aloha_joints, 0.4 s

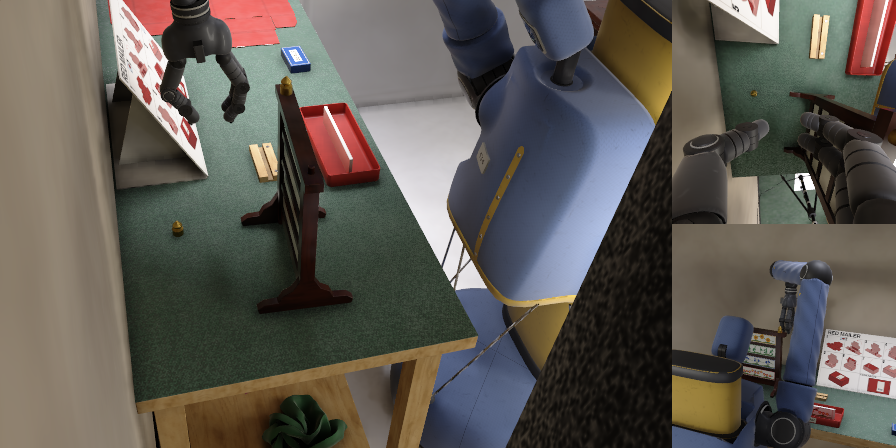R joints 152 1 -139 80 -68 74 -28, 739 6 287, -10 0 -99, -99 0 10, 39, tips 0 -32 177, 15 31 178, -15 30 178. Torso joints 321. Base. Camera 830 1099 1010, -22 -71 -67, -97 24 6
[2.656, 0.018, -2.421, 1.399, -1.183, 1.284, -0.489, 0.26, 0.000, -0.032, 0.177, 0.015, 0.031, 0.178, -0.015, 0.030, 0.178, 0.321, 0.000, 0.000, 0.000]

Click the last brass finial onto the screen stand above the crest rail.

[2.513, 0.069, -2.355, 1.422, -1.128, 1.106, -0.410, 0.26, 0.000, -0.032, 0.177, 0.015, 0.030, 0.178, -0.015, 0.030, 0.178, 0.321, 0.000, 0.000, 0.000]
